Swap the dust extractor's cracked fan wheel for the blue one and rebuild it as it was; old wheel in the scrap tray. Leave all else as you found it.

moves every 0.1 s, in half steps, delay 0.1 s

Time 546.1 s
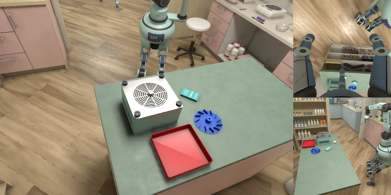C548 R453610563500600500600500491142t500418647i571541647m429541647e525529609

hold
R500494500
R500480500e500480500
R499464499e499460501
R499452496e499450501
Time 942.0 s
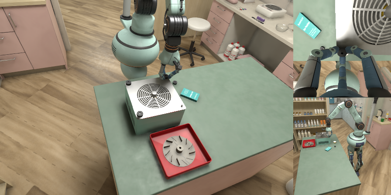C548 R534639415500600500411500546019t500483646i515510646m486510646e523521482

R501500501500612500500t500503498i496497498m503497498
R500500500500594500500t500499500i501501500m499501500
R500500500500520500500t500497500i503502500m497502500
R500500500500438500500t500496500i504503500m496502500
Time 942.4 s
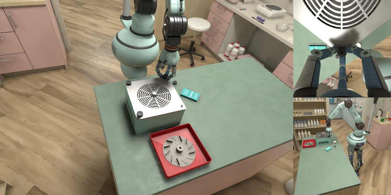C548 R534639415500600500453500588022t500481647i516510647m485511646e523521482

R500500500500398500500t500495500i505503500m494502500
R500500500500390500500m496501501
R500500500500388500500i503500500
R500500500500390500500
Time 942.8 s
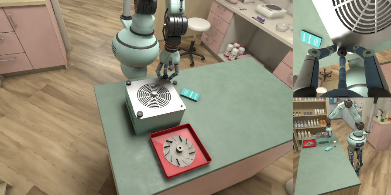C548 R534639415500600500406500533032t500476647i521513647m480513646e523521482

R500500500500388500500i500499500
R500500500500388500500
R500500500500390500500m499500500
R500500500500390500500
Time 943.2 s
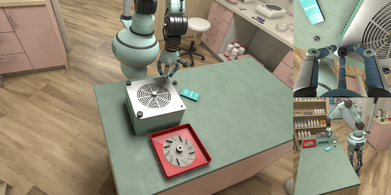C548 R534639415500600500412500453033t500475647i521512647m479513647e523521482

R500500500500388500500
R500500500500386500500
R500500500500388500500
R500500500500390500500
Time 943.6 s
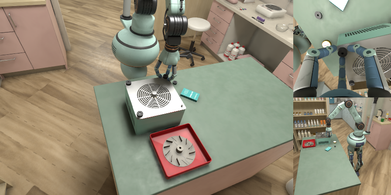C548 R534639415500600500476500403033t500475647i521512647m479513647e523521482

R500500500500388500500
R500500500500390500500
R500500500501390501500
R500500500501388501500
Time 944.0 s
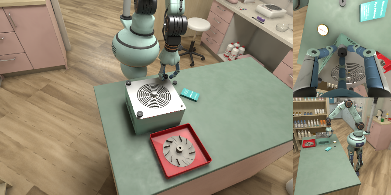C548 R534639415500600500555500416033t500475647i521512647m479513647e523521482

R501500499500388500500
R500500500500390500500
R500500500500390500500
R500500500500388500500
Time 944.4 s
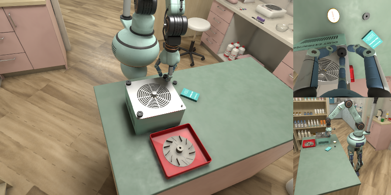C548 R534639415500600500599500485033t500475647i521512647m479513647e523521482

R500500500500390500500
R500500500500388500500
R500500500500388500500
R500500500500390500500t500505500i496498500m505497500
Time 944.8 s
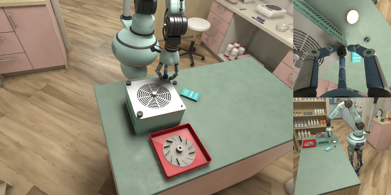C548 R534639415500600500571500570033t500475647i521512647m479513647e523521482

R500500500499388501500
R500500500499398501500t500505500i495498500
R500498500500434500500t500505500i495497500m505497500
Rt500505500i496497500m505497500
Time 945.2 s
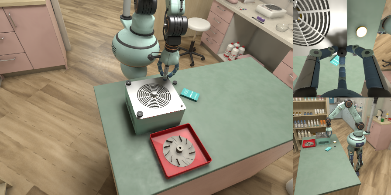C548 R534639415500600500512500599024t500480647i517510647m483510647e523521482

R500500500t500500499i500499500m505497500
R501500501500500500500t500504498i495496497m505497497
R500502500500508500500t500509495i489493493m511493493
R500502500500546500500t500511495i487492493m512493493
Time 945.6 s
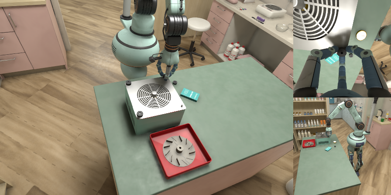C548 R534639415500600500508500600021t500480647i516509647m485509647e523521482

R500500500500588500500i488493494
R500498500500608500500t500510496m510493494
R500498500500610500500t500511495i487493493m511491493
R500500500500612500500t500512495i485492492m513490492
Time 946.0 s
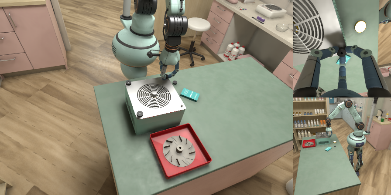C548 R534639415500600500574500568019t500481646i515509646m486509646e523521482

R499500501500612500500t500514494i484491491m514489491
R499498501500614500500
R499498501500612500500
R499500501500610500500m515489491
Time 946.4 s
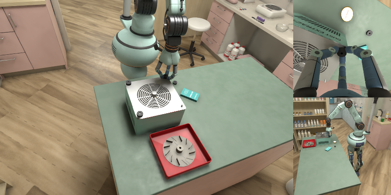C548 R534639415500600500600500501019t500482646i515509646m486509646e523521482

R499500501500610500500
R499498501500612500500
R500498503500610500500
R500500503499610499500
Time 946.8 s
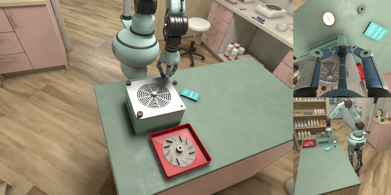C548 R534639415500600500569500427019t500482646i515509646m486510646e523521482

R500500503499612499500m514487490
R500498503501614499500
R500498503501612499500
R500500503500612500500
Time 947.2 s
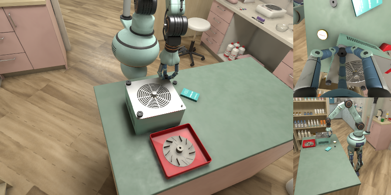C548 R534639415500600500482500402019t500482646i515510646m486509646e523521482

R500498503500612500500
R501498501500612500500
R501500501500612500500
R501498501500614500500
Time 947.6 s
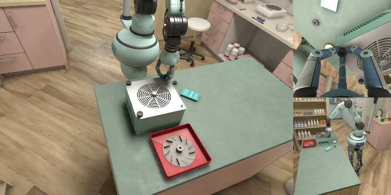C548 R534639415500600500421500439019t500482646i515510646m486509646e523521481

R501498501500612500500
R501500501500610500500
R501498501500612500500
R501498501500614500500
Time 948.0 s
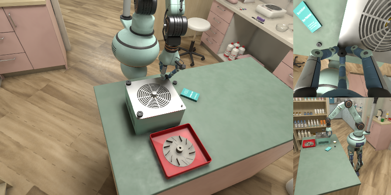C548 R534639415500600500401500517019t500482646i515509646m486509646e523521481

R501500501499614501500t500510496i488492494m510490494
R501498501499610501500t500503498i496497498m504497498
R501498501500596500500t500499500i501501500m499501500
R500500500500520500500t500497500i502502500m497502500
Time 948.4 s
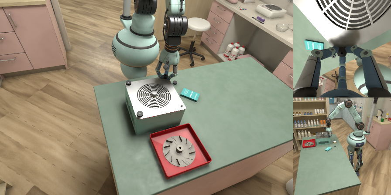C548 R534639415500600500445500584020t500481647i516509647m486510646e523521482

R500500500500436500500t500496500i503503500m495502500
R500500500500396500500t500495500i504503500m494502500
R500500500500388500500i504502500
R500500500500388500500t500498500i502501500
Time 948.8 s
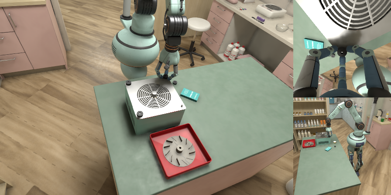C548 R534639415500600500415500552030t500476647i519512647m481512646e523521482

R500500500500388500500i501500500m499500500
R500500500500390500500
R500500500500390500500
R500500500500388500500
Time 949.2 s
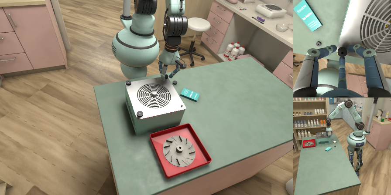C548 R534639415500600500404500473033t500475647i521513647m479512647e523521482

R500500500500388500500
R500500500501388501500
R500500500501390501500
R500500500500390500500
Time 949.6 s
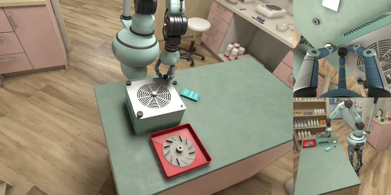C548 R534639415500600500456500410033t500475647i521513647m479512647e523521482

R500500500500388500500
R500500500500390500500
R500500500500390500500
R500500500500388500500
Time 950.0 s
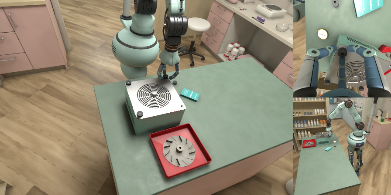C548 R534639415500600500537500407033t500475647i521513647m479512647e523521482

R500500500501388501500
R500500500501388501500
R501500499500388500500
R500500500500390500500
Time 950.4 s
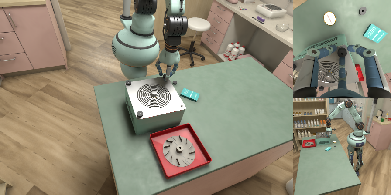C548 R534639415500600500594500465033t500475647i521513647m479512647e523521482

R500500500500386500500
R500500500500390500500
R500500500500388500500
R500500500500388500500
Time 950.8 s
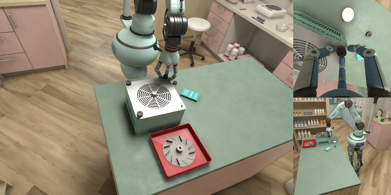C548 R534639415500600500589500545033t500475647i521513647m479512647e523521482

R500500500500388500500t500505500i496497500m504497500
R500500500500388500500
R500500500500398500500t500505500i496497500
R500500500500436500500t500505500i495497500m504498500
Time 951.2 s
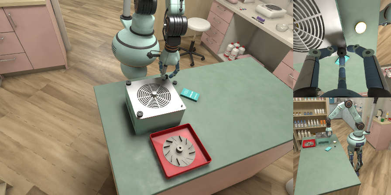C548 R534639415500600500527500596026t500479647i518510647m482510647e523521482

Rt500501500i495497500m504498500
Ri499500500m504498500
Rt500504498i496497498m503498498
R500500500500508500500t500510496i490494494m509495495
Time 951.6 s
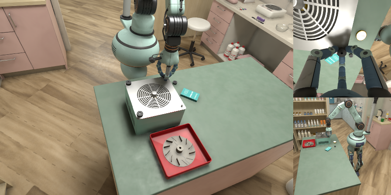C548 R534639415500600500508500600022t500480647i516510648m484509647e523521482

R500500500500546500500t500512495i487492493m511494494
R500500500500588500500
R500500500500608500500m510493494
R500500500500610500500t500511495i486493493m512491493
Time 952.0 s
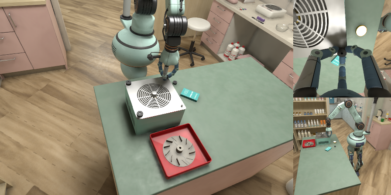C548 R534639415500600500558500582020t500482647i516508647m485509646e523521482

R500500500500612500500t500512494i484492491m513490492
R500500500500612500500t500514494i483491490m515490491
R500498500500610500500
R500498500500614500500t500513494i483491491
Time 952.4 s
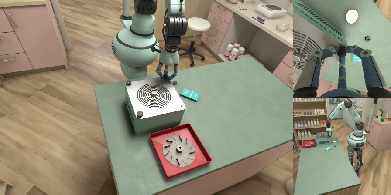C548 R534640415500600500597500522019t500482646i515508646m485509646e523521482

R500500500500612500500m515489491
R500500500500612500500
R500498500500612500500
R500498500500612500500
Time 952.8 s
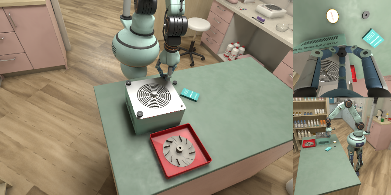C548 R534640415500600500582500443019t500482646i515509646m485509646e523521482

R500500500500612500500
R499500501500610500500
R499498501500614500500
R499498501499612499500
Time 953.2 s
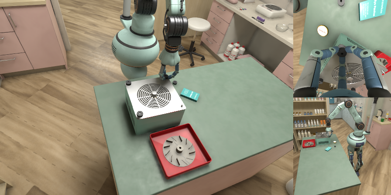C548 R534640415500600500513500401019t500483646i515509646m485509646e523521482

R499500501499612499500
R500500503500612500500
R500498503500610500500i482492490m515488491
R500498503500612500500
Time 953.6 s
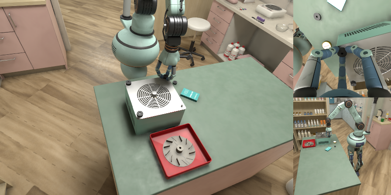C548 R534640415500600500435500424019t500483646i516509647m485509646e523521482

R500500503500612500500
R500500503500612500500
R500498503500610500500
R500498503500612500500
